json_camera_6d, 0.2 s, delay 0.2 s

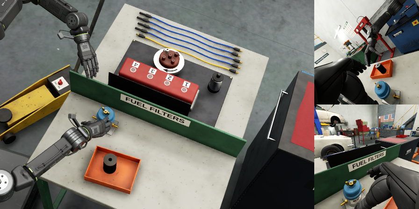R -246 67 1815, -22 -19 96, 97 -14 19, 81, tips 12 -11 103, 18 89 104, 3 90 105, -11 90 102, -24 88 86. L -293 -142 1865, 1 77 64, -39 -58 71, 81, tips 12 10 103, 18 -89 104, 3 -90 105, -10 -90 102, -24 -88 85. Base. Camera 1800, 12 -52 -85
{"right": {"position": [-0.246, 0.067, 1.815], "rotation": [-0.096, -0.972, -0.214, 0.971, -0.138, 0.193], "gripper": 0.081, "thumb": [0.012, -0.011, 0.103], "index": [0.018, 0.089, 0.104], "middle": [0.003, 0.090, 0.105], "ring": [-0.011, 0.090, 0.102], "little": [-0.024, 0.088, 0.086]}, "left": {"position": [-0.293, -0.142, 1.865], "rotation": [-0.919, 0.262, -0.296, -0.395, -0.584, 0.709], "gripper": 0.081, "thumb": [0.012, 0.010, 0.103], "index": [0.018, -0.089, 0.104], "middle": [0.003, -0.090, 0.105], "ring": [-0.010, -0.090, 0.102], "little": [-0.024, -0.088, 0.085]}, "base": [0.000, 0.000, 0.000]}

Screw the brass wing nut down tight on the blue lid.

{"done": true}
